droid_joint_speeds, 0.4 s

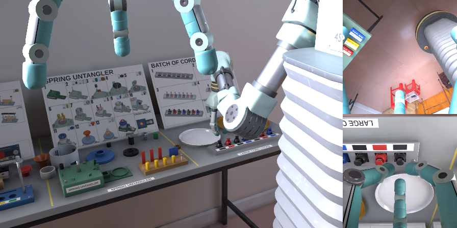R joints 31 -4 81 118 31 -154 -16, 228 -480 81, 1 0 -100, 97 -24 1, 19, tips 0 -17 146, 15 8 147, -15 9 147. L joints 123 37 -109 80 -105 118 -90, 538 261 497, 0 0 -100, 0 -100 0, 142, tips 0 82 147, 71 -41 147, -71 -41 147. Torso joints 471. Base. Camera 536 581 553, -12 -93 -34, -99 15 -5

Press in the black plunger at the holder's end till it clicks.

[0.00, 0.00, 0.00, 0.00, 0.00, 0.00, 0.00, 0.95, 0.000, 0.015, 0.001, -0.017, -0.008, 0.000, 0.015, -0.010, 0.000, 0.00, 0.00, 0.00, 0.00, 0.00, 0.00, 0.00, 0.00, 0.000, 0.000, 0.000, 0.000, 0.000, 0.000, 0.000, 0.000, 0.000, 0.000, 0.000, 0.000, 0.000]
